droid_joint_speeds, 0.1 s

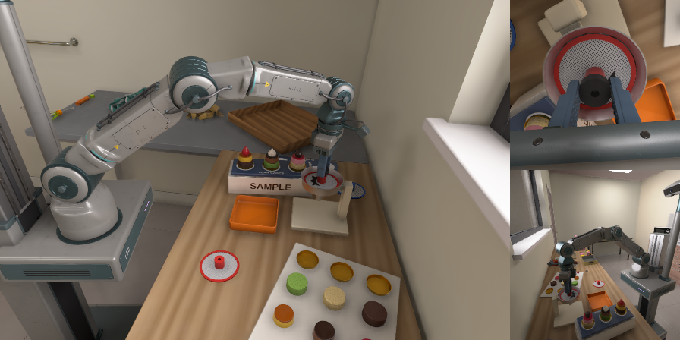R joints 0 48 18 56 -14 77 -134, 708 93 179, 0 0 -100, -52 -86 0, 32. Torso joints 517. Base. Camera 478 -672 656, 4 85 -53, 100 -3 3

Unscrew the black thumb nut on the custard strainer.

[0.08, 0.03, 0.19, 0.00, -0.16, 0.02, -0.96, 1.00, 0.000, 0.000, 0.000, 0.00]
